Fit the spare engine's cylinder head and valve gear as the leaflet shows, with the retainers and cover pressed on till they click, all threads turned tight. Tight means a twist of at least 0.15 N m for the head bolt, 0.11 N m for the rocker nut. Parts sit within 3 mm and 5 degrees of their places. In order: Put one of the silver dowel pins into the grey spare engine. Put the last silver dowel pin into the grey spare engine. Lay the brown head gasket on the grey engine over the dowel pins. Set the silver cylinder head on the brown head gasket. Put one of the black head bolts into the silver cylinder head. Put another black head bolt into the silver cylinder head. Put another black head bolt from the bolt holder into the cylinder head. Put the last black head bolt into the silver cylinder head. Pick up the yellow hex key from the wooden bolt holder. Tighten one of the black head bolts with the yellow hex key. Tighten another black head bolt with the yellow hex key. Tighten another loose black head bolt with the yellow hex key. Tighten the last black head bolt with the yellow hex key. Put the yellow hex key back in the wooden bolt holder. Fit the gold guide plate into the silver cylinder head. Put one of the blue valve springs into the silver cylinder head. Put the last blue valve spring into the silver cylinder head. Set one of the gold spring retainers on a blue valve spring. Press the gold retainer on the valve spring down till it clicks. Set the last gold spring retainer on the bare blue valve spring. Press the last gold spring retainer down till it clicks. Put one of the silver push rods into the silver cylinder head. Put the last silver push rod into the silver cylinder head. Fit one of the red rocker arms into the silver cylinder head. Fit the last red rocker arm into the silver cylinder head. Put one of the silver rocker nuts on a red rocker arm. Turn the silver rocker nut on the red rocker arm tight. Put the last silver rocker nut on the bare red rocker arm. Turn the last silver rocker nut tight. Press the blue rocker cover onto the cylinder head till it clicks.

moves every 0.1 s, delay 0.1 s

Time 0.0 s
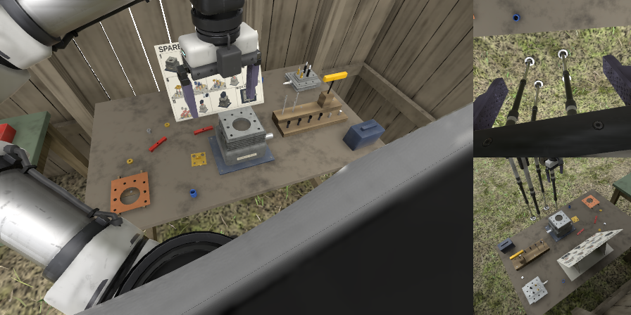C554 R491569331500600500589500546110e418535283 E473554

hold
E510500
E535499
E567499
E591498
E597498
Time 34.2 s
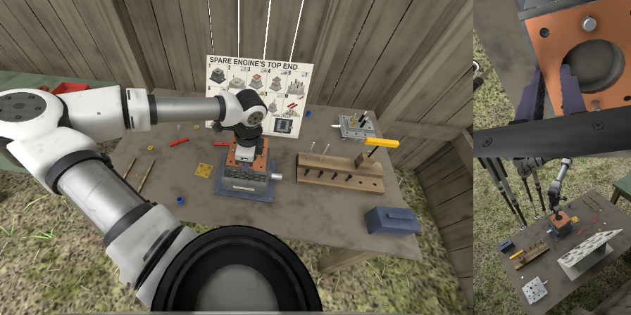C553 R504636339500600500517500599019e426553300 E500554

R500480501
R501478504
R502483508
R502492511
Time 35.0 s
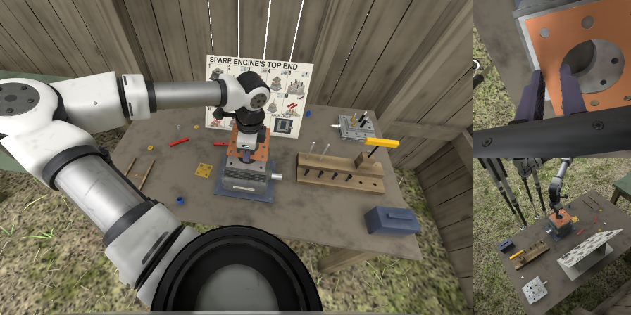C553 R505628343500600500517500599019e428550300 E500554

R499503496499500498500
R498507492497500497500
R498510490496500496500
R499511492496500497500
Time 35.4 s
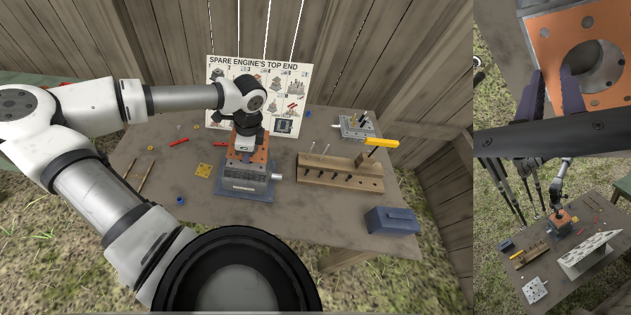C553 R505630341503600497517502599019e426551299 E500554

R499512495
R499512498
R499512499
R499511500
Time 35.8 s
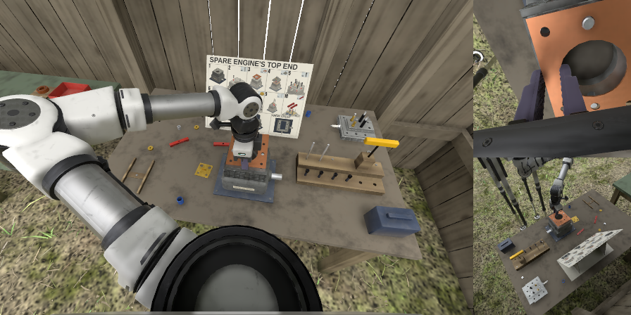C553 R504636339505600494517505598018e425555299 E500554

R500505501
hold
hold
R500496501
R500490501
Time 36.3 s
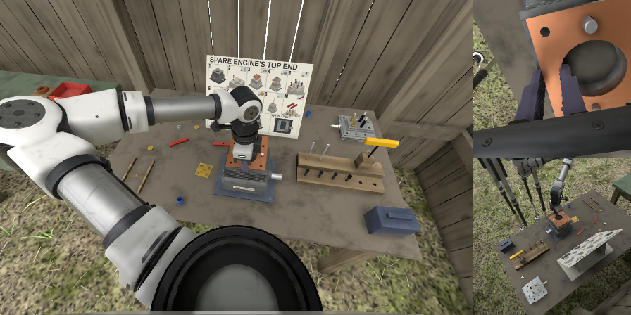C553 R504636339505600495517505599018e425555299 E500554

R501481502
R501478503
R501484508
R502493511
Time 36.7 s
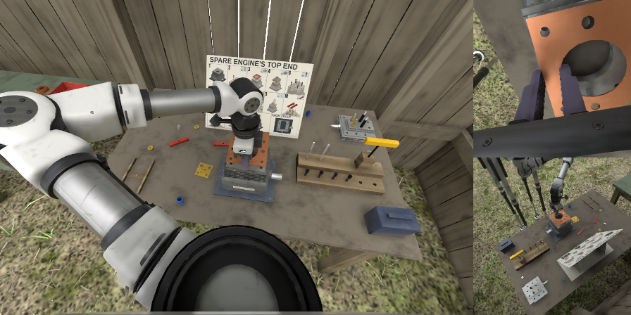C553 R505630340505600495517505599018e426552299 E500554

R502498509
hold
hold
hold
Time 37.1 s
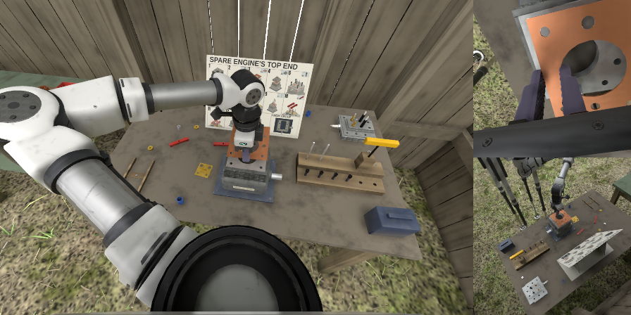C553 R505629343505600494517505598018e427552300 E500554

R499502495498500502500
R498505490496500504500
R498507489496500505500
R499507492497500504500
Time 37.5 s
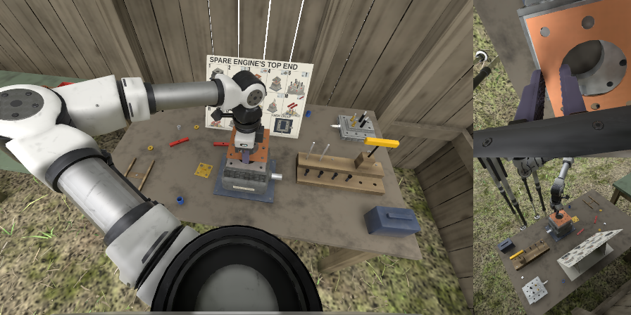C553 R505630341501600491516509598018e428552301 E500554

R500505496
hold
hold
hold
